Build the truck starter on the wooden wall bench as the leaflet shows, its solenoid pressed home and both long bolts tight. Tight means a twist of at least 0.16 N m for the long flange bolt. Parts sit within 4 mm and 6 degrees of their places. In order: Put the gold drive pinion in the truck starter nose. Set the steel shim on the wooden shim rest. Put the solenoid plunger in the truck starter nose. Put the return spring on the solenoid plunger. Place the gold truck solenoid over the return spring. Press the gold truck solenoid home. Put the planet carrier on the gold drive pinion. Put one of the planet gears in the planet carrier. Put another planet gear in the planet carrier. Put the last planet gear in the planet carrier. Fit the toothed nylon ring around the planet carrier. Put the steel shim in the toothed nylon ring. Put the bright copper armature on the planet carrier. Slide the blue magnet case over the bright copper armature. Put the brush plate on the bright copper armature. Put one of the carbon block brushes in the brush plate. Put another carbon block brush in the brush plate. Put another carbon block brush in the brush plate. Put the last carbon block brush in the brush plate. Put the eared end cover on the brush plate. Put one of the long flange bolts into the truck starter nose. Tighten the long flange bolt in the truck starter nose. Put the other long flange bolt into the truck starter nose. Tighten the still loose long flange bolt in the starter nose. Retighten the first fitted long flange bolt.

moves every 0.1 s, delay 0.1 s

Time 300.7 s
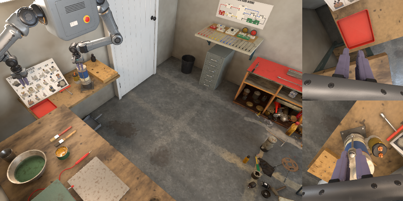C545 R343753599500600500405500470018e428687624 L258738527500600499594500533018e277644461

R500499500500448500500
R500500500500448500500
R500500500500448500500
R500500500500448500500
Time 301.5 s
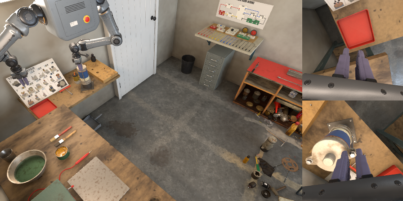C545 R343752599500600500533500406018e429687620 L258738527500600499594500533018e277644461

R499500501500447500500
R500500499500448500500e489503493
R500500500500448500500
R500500500500451500500
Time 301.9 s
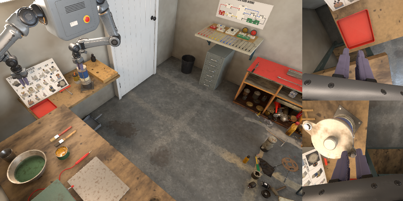C545 R343752599500600500595500468018e424689618 L258738527500600499594500533018e277644461

R500500500500470499500
R500500500500490499500
hold
hold
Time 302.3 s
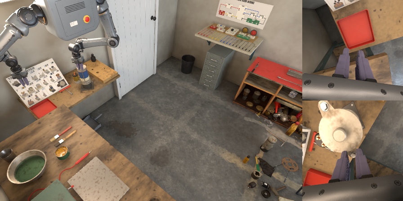C545 R343752599500600500600500495018e423689616 L258738527500600499594500533018e277644461

hold
R500500500
R500501500
hold
hold
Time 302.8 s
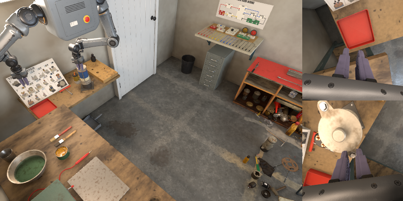C545 R343753599500600500600500494018e423689616 L258738527500600499594500533018e277644461

hold
R500501501
R500501501500500501482
hold
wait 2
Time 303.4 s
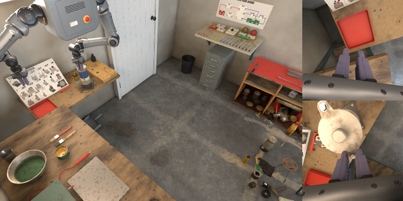C545 R343753599500600500600500494018e423689618 L258738528500600499594500533018e277644461

hold
hold
R500500500500503500500
R500500500500521500500
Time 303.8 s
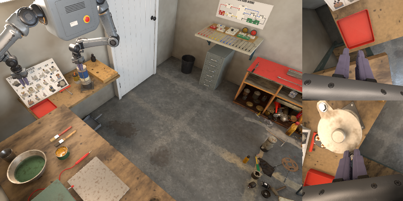C545 R343753599500600500600500494009e423689618 L258738527500600499594500533018e277644461

R500500500500541500500
R499500500500549500500
R499500500499551500500
R499500500500551500500
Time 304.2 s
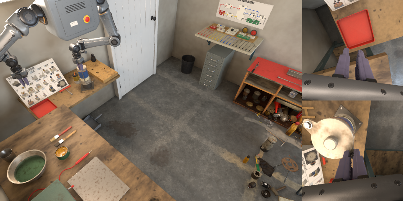C545 R343753599500600500579500438009e427688619 L258738527500600499594500533018e277644461

R499500501500550500500
R499500501500550500500
R498500501500551500500
R498500501500551501500
